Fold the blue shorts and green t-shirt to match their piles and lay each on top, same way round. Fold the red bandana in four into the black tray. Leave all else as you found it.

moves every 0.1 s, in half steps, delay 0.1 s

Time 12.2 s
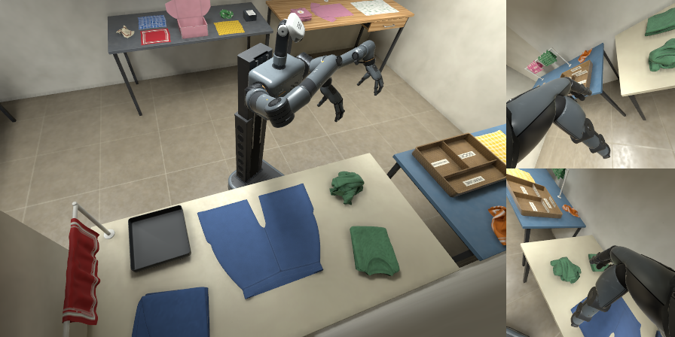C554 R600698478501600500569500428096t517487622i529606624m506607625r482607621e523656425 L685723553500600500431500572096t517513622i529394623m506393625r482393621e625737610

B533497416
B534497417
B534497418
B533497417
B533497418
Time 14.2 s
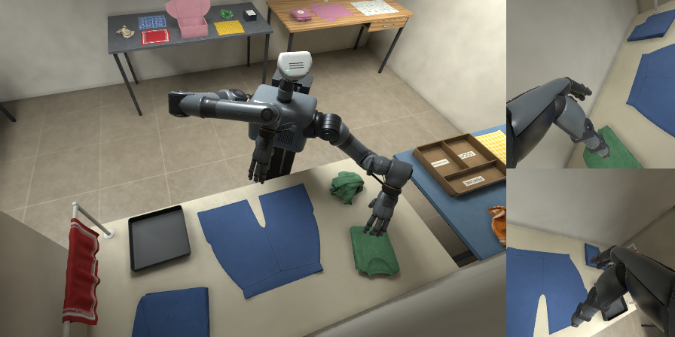C554 R515698394500600499464500407096t517487622i529606624m506607625r482607621e436656440 L620723350500600500536500593096t517513622i529394623m506393625r482393621e647737431

R503498503 B514498467
B512498471
L503500503 B510499476
B508499480
R501500501 B506499484
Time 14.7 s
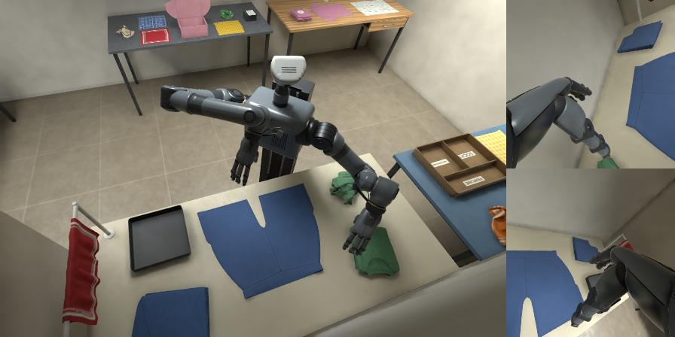C554 R502698392500600499453500412096t517487622i529606624m506607625r482607621e429656446 L601723336500600500547500589096t517513622i529394623m506393625r482393621e638737415

B504499487
B503499492
hold
hold
hold
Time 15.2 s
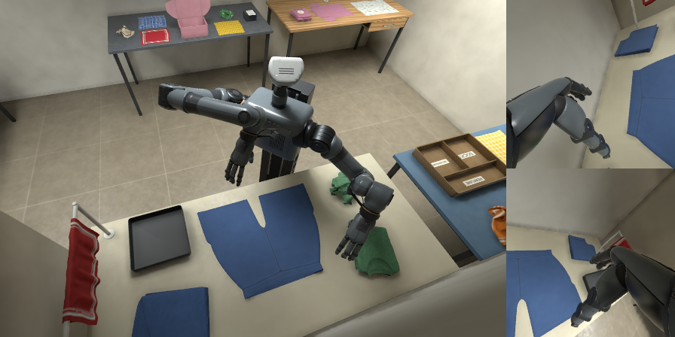C554 R499698391500600499451500413096t517487622i529606624m506607625r482607621e428656447 L596723332500600500549500587096t517513622i529394623m506393625r482393621e636737411

hold
hold
hold
L500500500
hold
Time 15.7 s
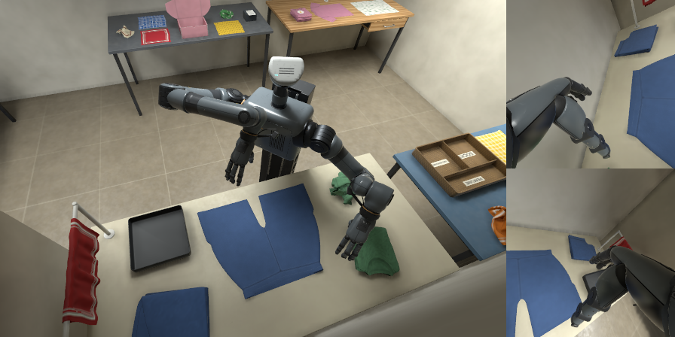C554 R499698392500600499451500413096t517487622i529606624m506607625r482607621e428656447 L596723332500600500549500587096t517513622i529394623m506393625r482393621e636737411

hold
B500500501
B500500505
B500500513
B500500523
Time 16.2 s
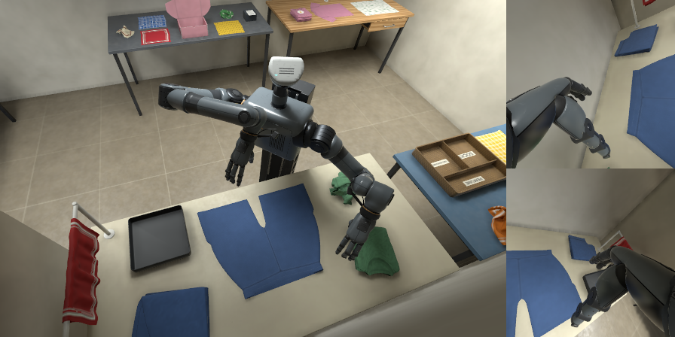C554 R500698391500600499452500412096t517487622i529606624m506607625r482607621e428656446 L597723333500600500548500588096t517513622i529394623m506393625r482393621e637737412

R503500500 L503500500 B500500532
B500500539
B500500546
L501500501 B500500553
B501500559
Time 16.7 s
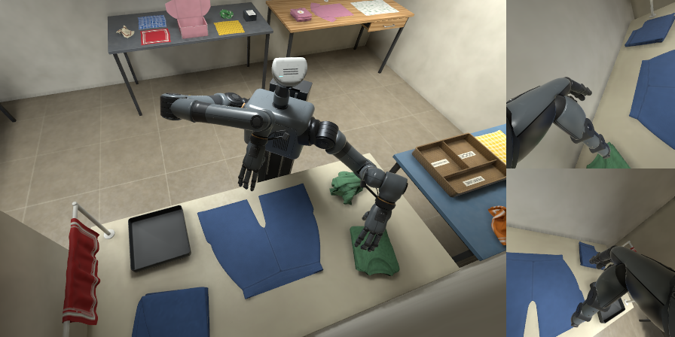C554 R514698386500600499466500406096t517487622i529606624m506607625r482607621e434656428 L620723344500600500534500594096t517513622i529394623m506393625r482393621e645737429

B501500564
R501500499 L501500501 B501500569
R503500500 B501500574
B501500577
B501500580
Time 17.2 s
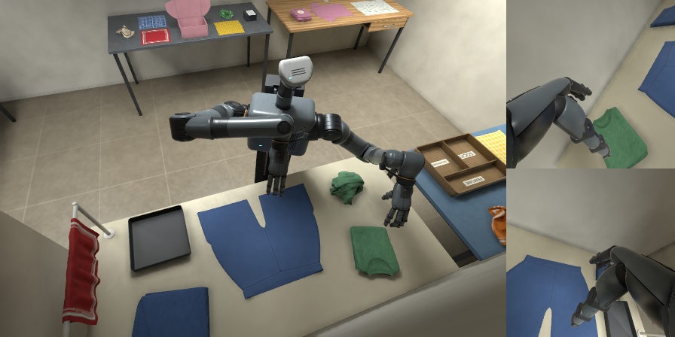C554 R539698382501600500493500400096t517487622i529606624m506607625r482607621e451655401 L652723370500600500507500600096t517513622i529394623m506393625r482393621e654737458

B501500581
B501500582
B501500581
B501500580
B501499578
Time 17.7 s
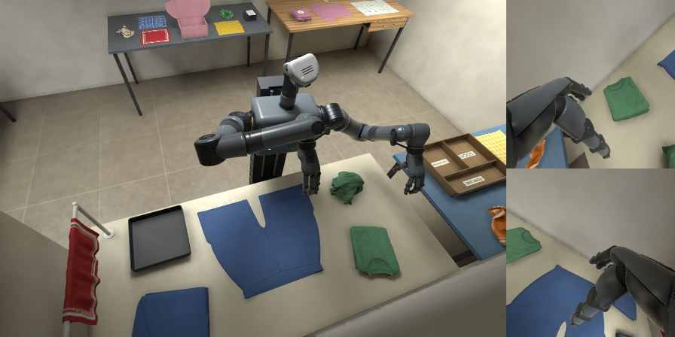C554 R567698385501600500523500403096t517487622i529606624m506607625r482607621e477655377 L678723409500600500476500597096t517513622i529394623m506393625r482393621e653738494

B501499575
B501499570
B501499565
B501499560
B501499553
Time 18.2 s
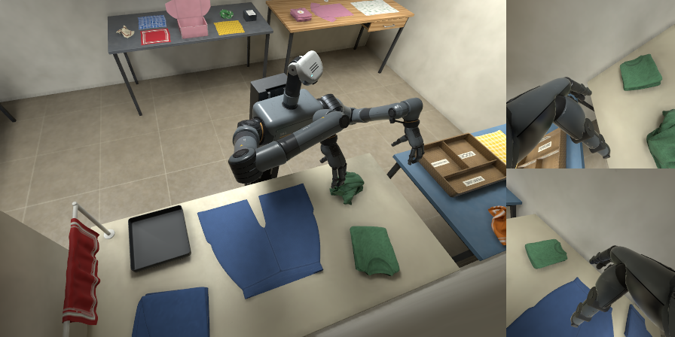C554 R590698396501600500548500412096t517487622i529606624m506607625r482607621e505655364 L691723447500600500452500588096t517513622i529394623m506393625r482393621e644738522

B501499546
B501499539
R497500497 B501499531
L500500497 B501499523
L499498496 B501499514
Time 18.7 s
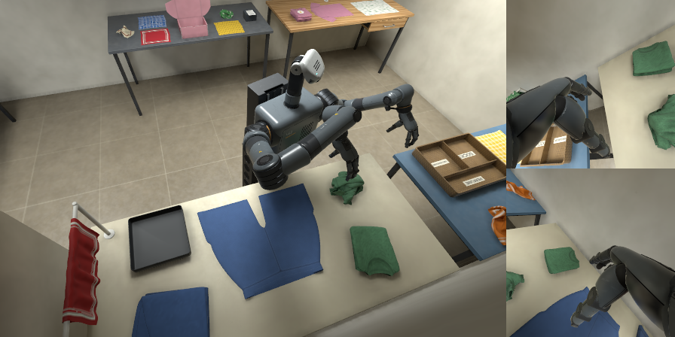C554 R600698403501600500560500420096t517487622i529606624m506607625r482607621e521656360 L693723468500600500440500580096t517513622i529394623m506393625r482393621e637738536

L499498496 B500499506
B492499501
B477499499
B463499493
B457500487
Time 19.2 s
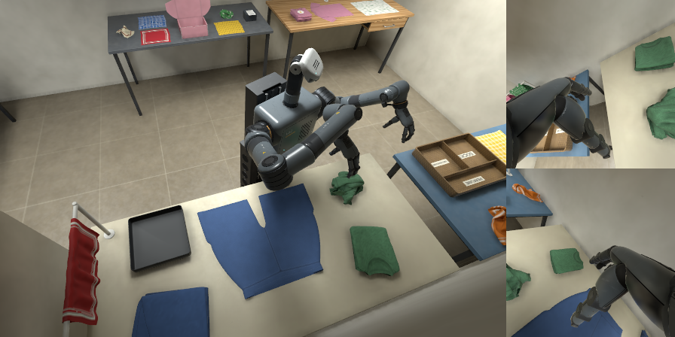C554 R598699410500600501562500422096t517487622i529606623m506607625r482607621e519656367 L689724479500600501437499578096t517513622i529394623m506393625r482393621e629737546

B461501487
B472501488
hold
hold
hold
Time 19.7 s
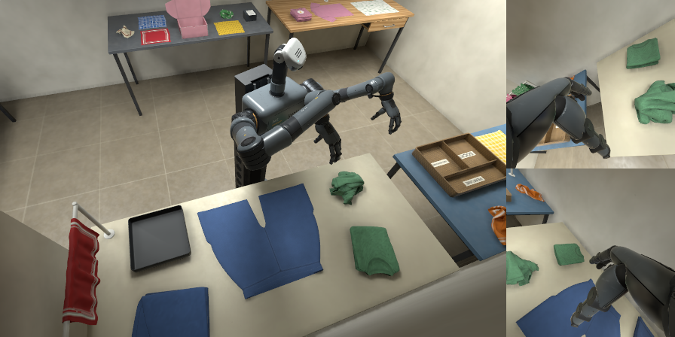C554 R587698420501600500560499420096t517487622i529606623m506607625r482607621e508656377 L680723485500600500440500580096t517513622i529394623m506393625r482393621e624737553

R501500499
hold
hold
hold
hold
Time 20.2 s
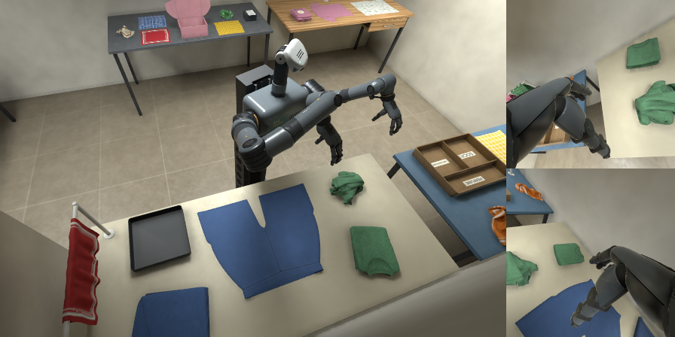C554 R587698420501600500561499420096t517487622i529606623m506607625r482607621e508655376 L680723486500600500439500579096t517513622i529394623m506393625r482393621e623737553

hold
hold
B500500499
B500500495
B500500486
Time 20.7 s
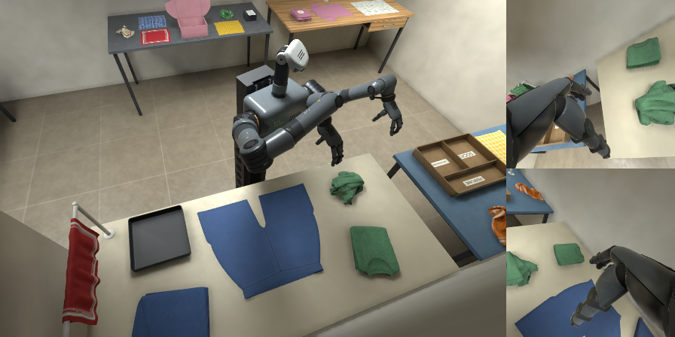C554 R587698420501600500560499420096t517487622i529606623m506607625r482607621e508656376 L680723485500600500439500580096t517513622i529394623m506393625r482393621e624737553

B500500476
L500500494 B500500466
R497500497 B500500459
B500500451
B500500445
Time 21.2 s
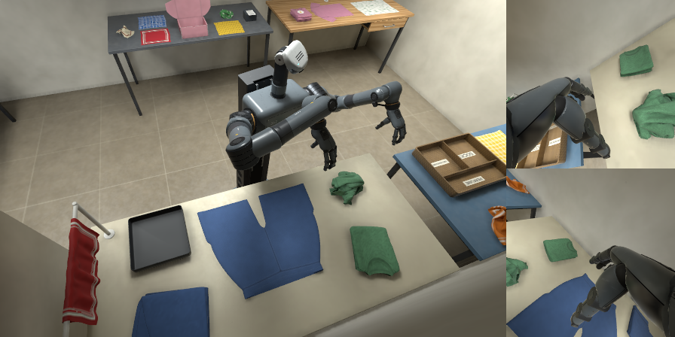C554 R579698413501600500551500414096t517487622i529606623m506607625r482607621e497656379 L679723468500600500449500586096t517513622i529394623m506393625r482393621e629737544

L499500499 B500500439
R499500499 B500500433
B499500428
B499500425
B500500422
